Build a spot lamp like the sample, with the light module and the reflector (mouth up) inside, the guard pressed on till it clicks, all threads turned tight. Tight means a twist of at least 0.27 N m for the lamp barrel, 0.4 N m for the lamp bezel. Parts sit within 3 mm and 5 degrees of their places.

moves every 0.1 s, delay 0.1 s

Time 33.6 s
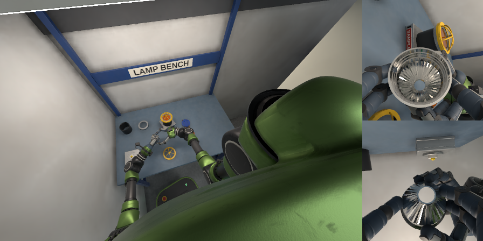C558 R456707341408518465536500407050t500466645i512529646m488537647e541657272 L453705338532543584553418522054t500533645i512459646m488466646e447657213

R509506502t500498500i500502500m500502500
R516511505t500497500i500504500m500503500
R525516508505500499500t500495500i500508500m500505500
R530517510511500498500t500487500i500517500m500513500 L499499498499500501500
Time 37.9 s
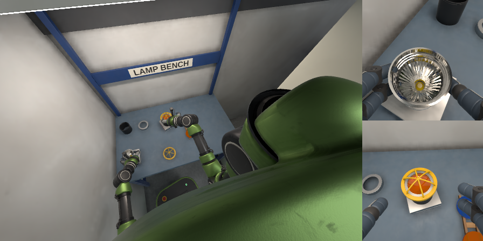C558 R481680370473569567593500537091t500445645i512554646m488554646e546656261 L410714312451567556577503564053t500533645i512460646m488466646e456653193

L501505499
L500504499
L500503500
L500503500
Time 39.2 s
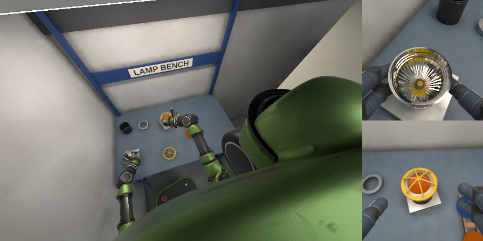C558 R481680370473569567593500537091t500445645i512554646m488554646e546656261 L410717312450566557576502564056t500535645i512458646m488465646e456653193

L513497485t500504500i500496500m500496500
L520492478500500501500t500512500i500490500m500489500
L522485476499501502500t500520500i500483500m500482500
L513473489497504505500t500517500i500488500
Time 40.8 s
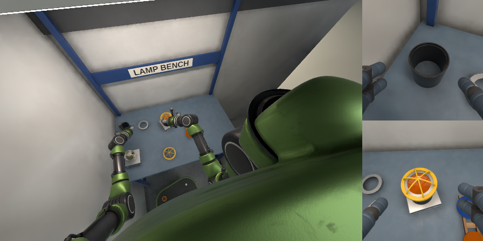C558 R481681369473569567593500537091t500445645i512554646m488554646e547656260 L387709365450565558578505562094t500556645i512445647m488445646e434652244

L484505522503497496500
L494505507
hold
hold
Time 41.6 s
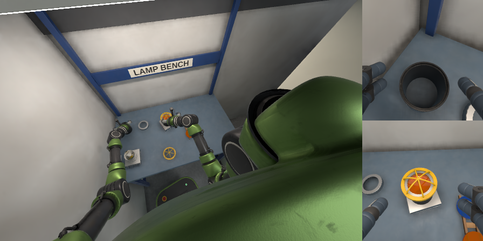C558 R481681369473569567593500537091t500445645i512554646m488554646e547656260 L383711371451565558577500564094t500556645i512445647m488445646e430649251

L502507503
L503516507
L503526507
L501530503
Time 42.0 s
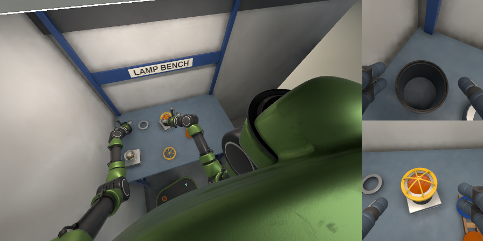C558 R481680369473569567593500537091t500445645i512554646m488554646e547656261 L384715373451565558577500564094t500556645i512445647m488445646e429647256

L500528500
L500521499
L500512498
hold
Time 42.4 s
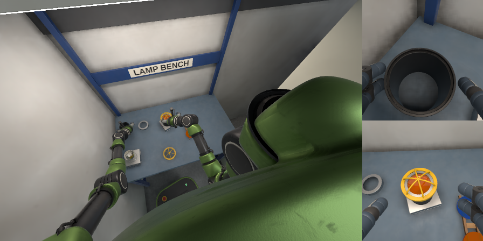C558 R481681369473569567593500537091t500445645i512554646m488554646e547656260 L384724373451565558577500564094t500556645i512445647m488445646e427644260

hold
hold
Lt500495500i500504500m500505500
Li500505500
Lt500495500i500505500m500506500
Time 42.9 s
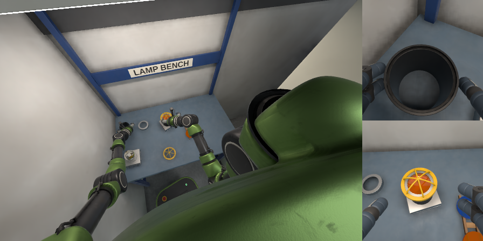C558 R481681369473569567593500537091t500445645i512554646m488554646e547656260 L383724373451565558577500564090t500554645i512446647m488447646e427644261

Lt500495500i500505500m500506500
Lt500495500i500505500m500505500
Lt500495500i500505500m500506500
Lt500499500i500505500m500501500
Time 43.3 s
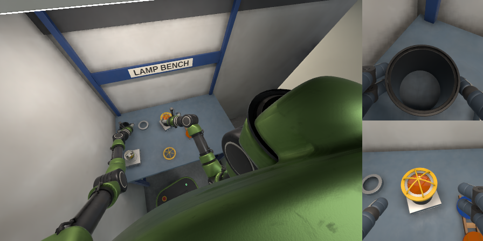C558 R481681369473569567593500537091t500445645i512554646m488554646e547656260 L383724373451565558577500564078t500548645i512453646m488453646e427644261

Li500505500
Lt500496500i500503500m500503500
Lt500488500i500507500m500509500
Lt500481499i500511500m500514500
Lt500481498i500513499m500514499
L501497499t500481498i500514499m500515499
L501489499t500482498i500515499
L502479498m500516499
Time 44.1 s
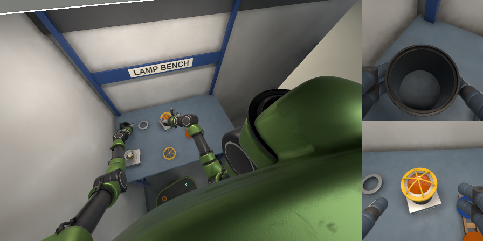C558 R481681369473569567593500537091t500445645i512554646m488554646e547656260 L384724373451565558577500564075t500546645i512454646m488454646e427644260

L510466489500501501500
L520457478500502502500
L530451462500503503500
L536449448500503504500
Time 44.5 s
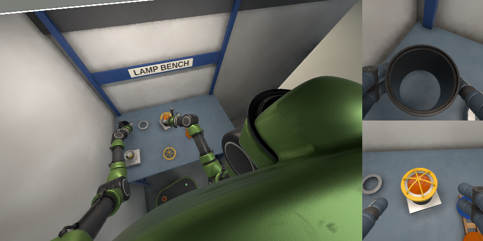C559 R481681369473569567593500537091t500445645i512554646m488554646e547656260 L388713369452565558578501563075t500546645i512454647m488454646e434652245

L537452435
L534457426500501503500
L529466420500500501500
L526473417500499499500
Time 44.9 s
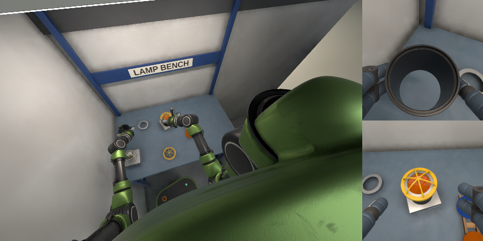C558 R481681369473569567593500537091t500445645i512554646m488554646e546656261 L400697347451564559579504561075t500546645i512454647m488454646e445657218

L524483418501497497500
L523492422501496496500
L518501440
L512506462501498498500
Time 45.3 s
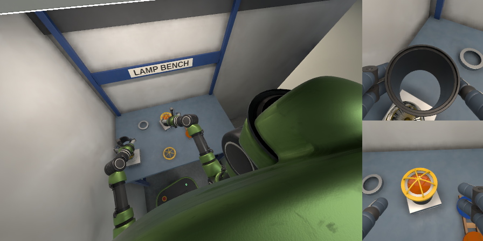C558 R481681370473569567593500537091t500445645i512554646m488554646e546656261 L408692319451565558577501564075t500546645i512454647m488454646e456653193

L506507483500499499500
L502505494
hold
hold
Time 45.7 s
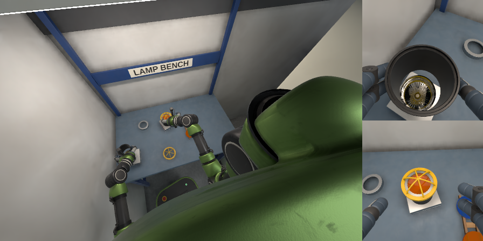C558 R481681370473569567593500537091t500445645i512554646m488554646e546656261 L410694312451566557576500565075t500546645i512454647m488454646e457652190

hold
L501499498
L501500497
L500502496
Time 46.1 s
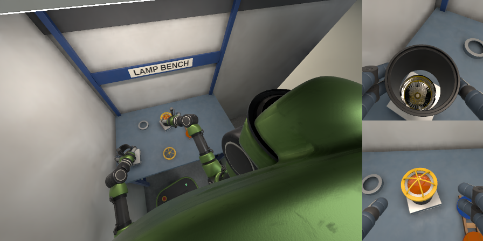C558 R481681370473569567593500537091t500445645i512554646m488554646e546656261 L410694312451566557576500565075t500546645i512454647m488454646e457652190

L500504496
L500505497500500499500
L500506498
L500506498
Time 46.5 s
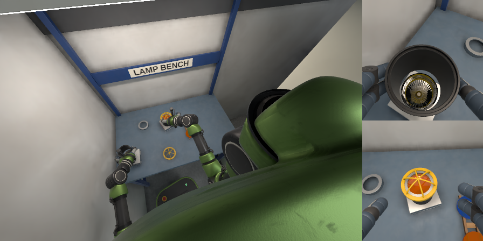C558 R481681370473569567593500537091t500445645i512554646m488554646e546656261 L410696311452566557576500565075t500546645i512454647m488454646e458651189

L500507499
L501506499
L501506499
L501506499
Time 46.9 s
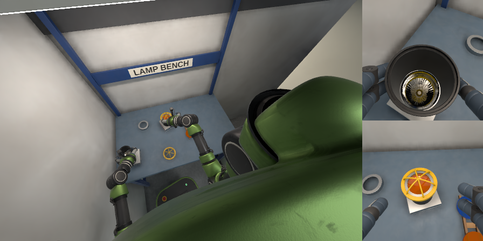C558 R481681370473569567593500537091t500445645i512554646m488554646e546656261 L410698311452566557576500565075t500546645i512454647m488454646e458652189

L501507499
L500507499
L500506499
L500506499
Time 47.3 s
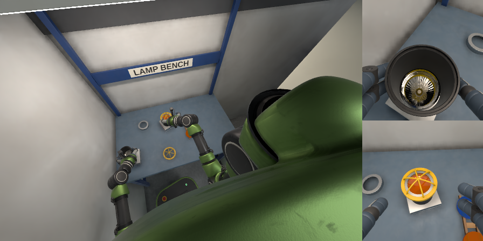C558 R481681370473569567593500537091t500445645i512554646m488554646e546656261 L410701311452566557576500565075t500546645i512454647m488454646e458652190

L501506499
L501506499
L501506499
L500507499
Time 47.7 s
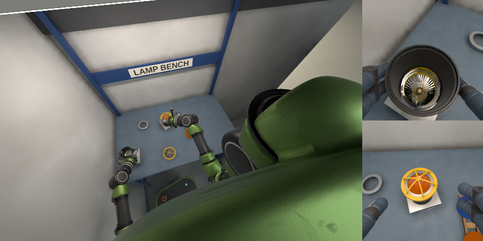C558 R481681370473569567593500537091t500445645i512554646m488554646e546656261 L410703311452566557576500565075t500546645i512454647m488454646e458652190

L500507499
L500506500
L500506500
L501506499
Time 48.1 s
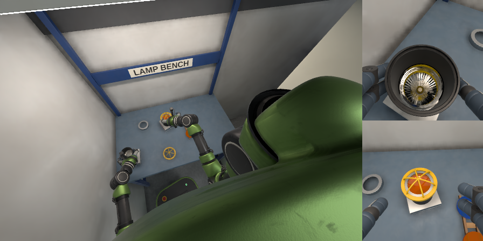C558 R481681370473569567593500537091t500445645i512554646m488554646e546656261 L410706311452566557576500565075t500546645i512454647m488454646e457652191

L501507499
L501506499
L500506499
L500506499
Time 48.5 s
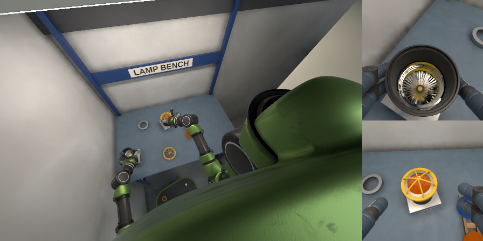C558 R481681370473569567593500537091t500445645i512554646m488554646e546656261 L410708311452566557576500565075t500546645i512454647m488454646e457652191

L500506499
L501506499
L501507499
L501507499
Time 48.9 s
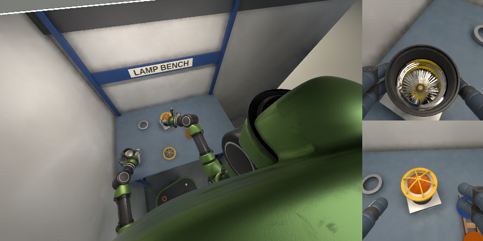C558 R481681370473569567593500537091t500445645i512554646m488554646e546656261 L410711311452566557576500565075t500546645i512454647m488454646e457652191

L501507499
L500505499
L500505499
L500503499
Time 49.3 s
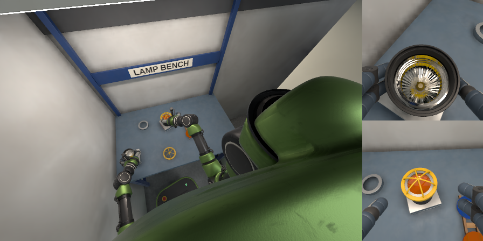C558 R481681370473569567593500537091t500445645i512554646m488554646e546656261 L410713311452566557576500565075t500546645i512454647m488454646e457652192

L501503499
L501502499
L501503498
hold
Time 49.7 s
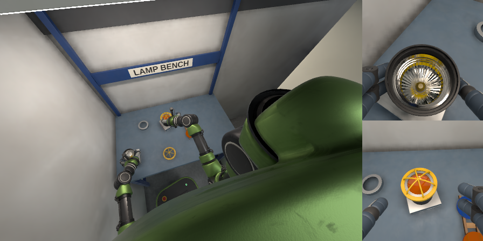C558 R481681370473569567593500537091t500445645i512554646m488554646e546656261 L409714311451566557576500565075t500546645i512454647m488454646e456653192

L501499499
hold
hold
hold
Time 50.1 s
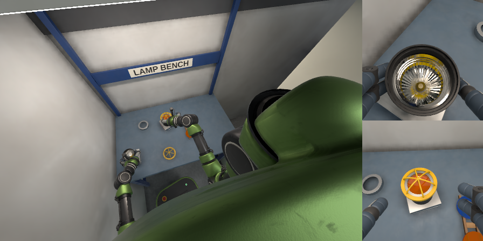C558 R481681370473569567593500537091t500445645i512554646m488554646e546656261 L410714312452566557576500565075t500546645i512454647m488454646e457653192

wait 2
L501499498t500489500i500509500m500509500
Lt500498500i500502500m500502500
L501498498t500501500i500499500m500499500
R499499497501498499500 L501496498t500502500i500497500m500497500
R490501490503491496500 L501491499t500503500i500496500m500496500
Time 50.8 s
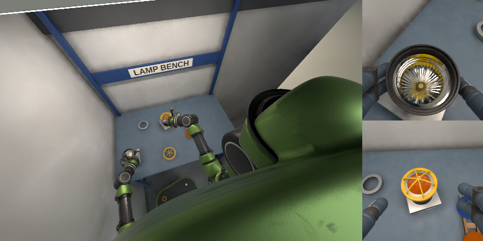C558 R481681370473569567593500537091t500445645i512554646m488554646e546656261 L410714311452566557576500565079t500548645i512452647m488452646e457653192

R477504479506482492500 L501484499t500507500i500494500m500494500
R460508465509474488500 L500476499t500509500i500494500m500494500
R445511454510470485500 L502471498501500500500t500506500m500495500
R436513447509469483500 L511470495504503500500
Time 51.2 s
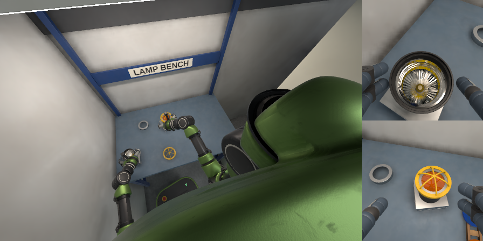C558 R468683360464567565579484559091t500445645i512554646m488554646e548656262 L410707311452566557576500565093t500556646i512446647m488446647e457652190

R433513444507470481500 L524475490508508499500
R432514444504471479500 L542487483513514499500i500499500
R432514444501471476500 L555500478516518501500
R432515446497471473500 L557514477517519504500
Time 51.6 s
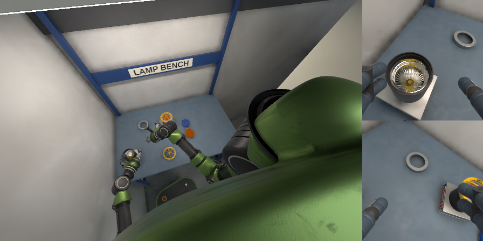C558 R445688341460573556547464580092t500445645i512554646m488554646e542657271 L422701307461559571584492553094t500556646i512445647m488445647e460648180

R433515447493470471500 L550526480516519507500
R433517449489469469500 L537538488514518511500
R436519452485469468500 L525545497513517513500
R447518461484471470500 L511541505510512511500
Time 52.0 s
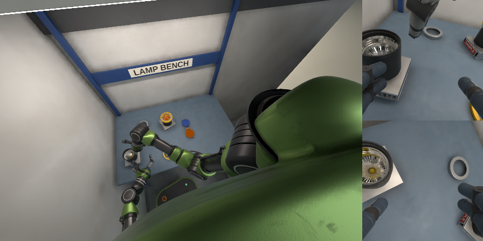C558 R422695323473590535501464593092t500445645i512554646m488554646e514652285 L437712303473541587595495532094t500556646i512445647m488445647e458647177

R459517470483474474500 L500531509506507507500
R470517477484477479500 L495523510503504504500
R482521484487483485500 L495517508
R492525490491489491500 L496513506
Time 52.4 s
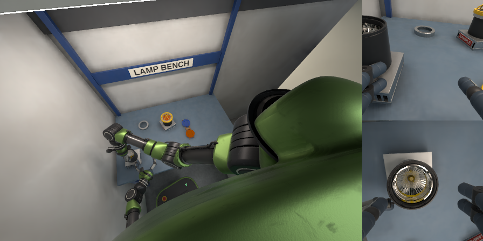C558 R410702313493599512467486593092t500445645i512554646m488554646e489637292 L437722305476534591597499526094t500556646i512445647m488445647e458650186

R499526496495494495500 L498509503
R501521499 L500506501500500501500
R502513500500499500500 L501505500
L501505500
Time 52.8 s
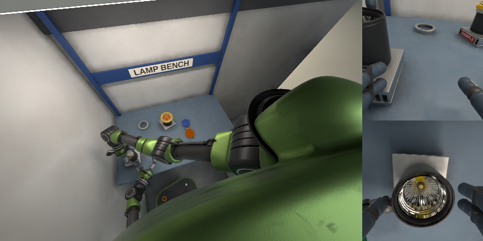C558 R409710312497600508461492592092t500445645i512554646m488554646e482632294 L436724306476533591597500525094t500556646i512445647m488445647e458651189

hold
hold
hold
hold
hold
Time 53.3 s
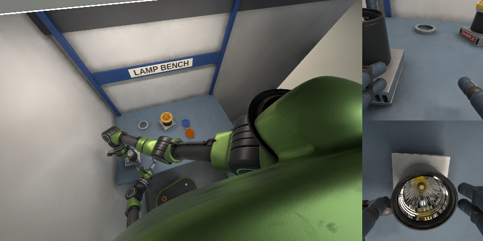C558 R409710312496600508461491592092t500445645i512554646m488554646e482632294 L435725307475533591597502525094t500556646i512445647m488445646e457652189

hold
R501500501
hold
Lm500500501
R501499500
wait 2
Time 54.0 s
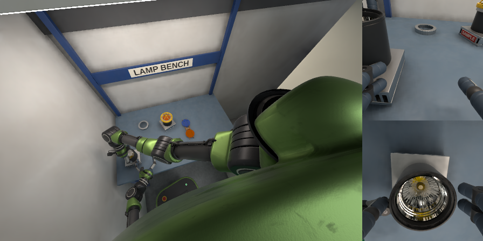C558 R409710312496600508461491592092t500445645i512554646m488554646e482632295 L435725307475533591597502526094t500556646i512445647m488445647e457652189

L501504500
L501505500m500499501
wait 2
L501506499
hold
Lm500501500
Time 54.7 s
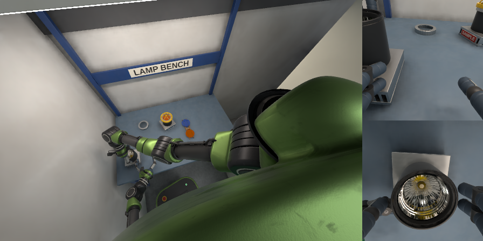C558 R409710312496600508461491592092t500445645i512554646m488554646e482632295 L435725307475532591597503525094t500556646i512445647m488444647e457652189

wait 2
R499499500t500506500i500494500m500494500
hold
R499499500500501500500i500494500m500494500 L501506499m500502500
Rt500505500i500494500m500494500
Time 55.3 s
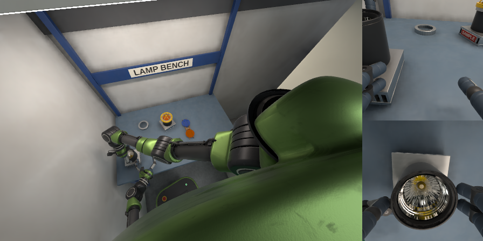C558 R409710312496600508461491592082t500450645i512549646m488549646e482632295 L435725307475532591597503525094t500556646i512445647m488444647e457652190

R500500500t500506500i500494500m500494500
R500500499500504500500i500499500m500499500
R500500499500520500500i500497500m500497500
R500500499500538500500t500511499i500491500m500491500
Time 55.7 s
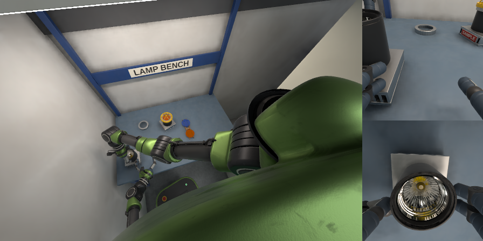C558 R408710312497600508465491593077t500453645i512547646m488548646e482632295 L435725307475532591597503525094t500556646i512445647m488444646e456652190

R500500500500552500500t500518498i500484499m500483499 Lm500503501
R500500500500557501500t500521498i500482499m500481499
R500500500500558501500t500521498i500481499m500480499
R500500500500558501500t500521497
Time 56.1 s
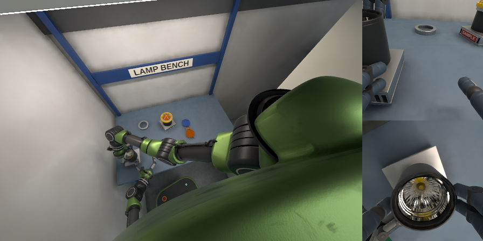C558 R408710313502600509523491597074t500455645i512546646m488546646e491639293 L435725307475532591597503525094t500556646i512445647m488444646e457652190

R500500500500558501500 Lm500503502
R500500500500557501500
R500500500500557501500
R500500500500558501500
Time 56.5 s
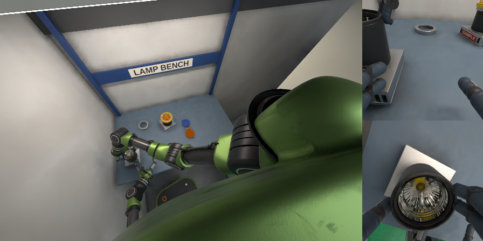C558 R408710313508600506579491560074t500455645i512545647m488546647e498644289 L435725307475532591597503525094t500556646i512445647m488444647e456652189

R501500500500558501500 Lm500503501
R500500500500555501500
R500500499500538501500 Lm500504501
R500500499501520501500
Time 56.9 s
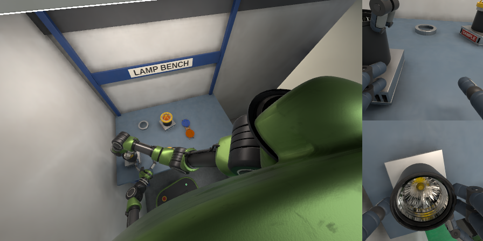C558 R408711313509600499600491497074t500455645i512545647m488546647e501647285 L435725307475532591597503526094t500556646i512445647m488444647e456652189

hold
hold
hold
R500500500500500500500
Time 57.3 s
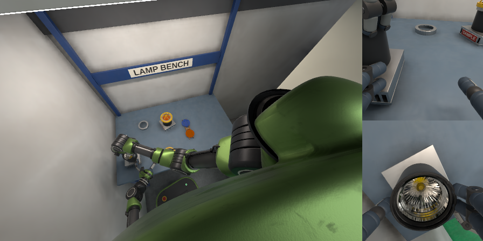C558 R408711313509600499599491487074t500455645i512545647m488546647e502647285 L435725307475532591597503526094t500556646i512445647m488444647e456652189

hold
Lm500505500
hold
R500500500500500500500
hold
Lm500505501
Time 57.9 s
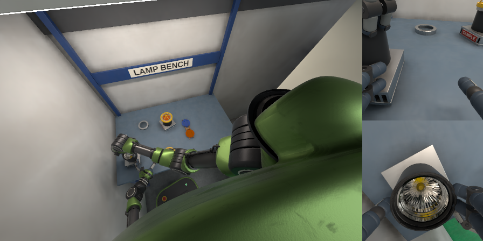C558 R408711313509600498599490486074t500455645i512545647m488546647e501647285 L435725307475532591597503525094t500556646i512445647m488444646e456652190

hold
Rt500521498i500483499m500482499
R500500499t500510500i500492500m500492500
R500500498501499501500t500499500i500500501m500500501
R500500498501498501500t500498500i500501500m500501500 Lm500506502
R500500498500497500500t500497500i500502500m500503500
R500500499500485500500t500497500i500503500m500503500
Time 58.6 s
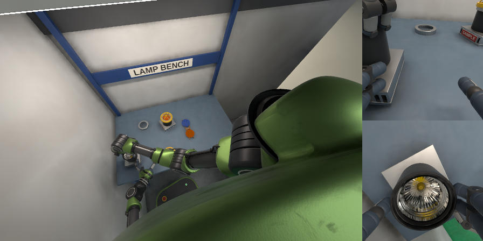C558 R408710313509600499599491488078t500452645i512547647m488548647e502647285 L435725307475532591597503525094t500556646i512445647m488444646e456652190

R500500499500466500500t500493500i500506500m500506500
R501500500500450500500t500494500i500506499m500504499 Lm500506501
R500500500500442500500t500496500i500503499
R500500500499439500500i500501500
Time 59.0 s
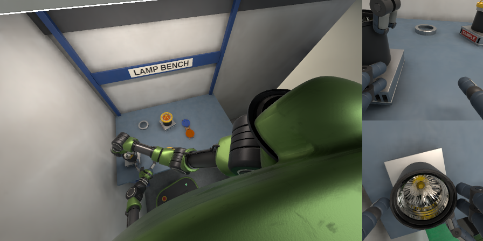C558 R408711313509600503596490528089t500446645i512553647m488552647e500646288 L435725307475532591597503525094t500556646i512445647m488445647e456652190

R500500500499438500500
R501500500499438500500
R501500500499439500500
R501500500500439500500m500500501
